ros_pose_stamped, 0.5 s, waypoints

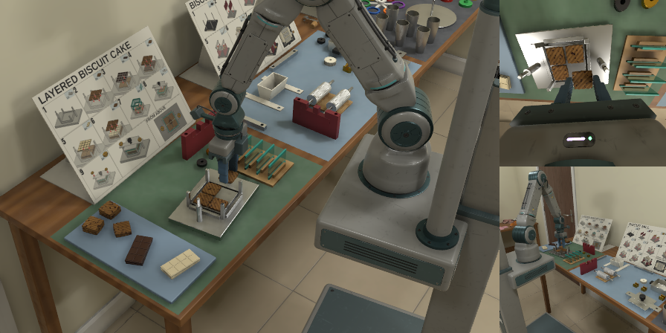R 436 103 890, 0 0 -100, -2 -100 0, 39. Base. Camera -145 1244 1982, 32 -70 -64, -91 -42 1
pose: {position: {x: 0.4364, y: 0.1031, z: 0.8904}, orientation: {x: -1.000, y: 0.008, z: -0.001, w: 0.001}}
gripper: {position: 0.0391}
base: {forward: 0.0000, left: 0.0000, turn_left: 0.000}

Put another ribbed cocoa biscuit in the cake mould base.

pose: {position: {x: 0.4361, y: 0.1026, z: 0.8858}, orientation: {x: -1.000, y: 0.009, z: -0.001, w: 0.001}}
gripper: {position: 0.0342}
base: {forward: 0.0001, left: 0.0000, turn_left: 0.000}
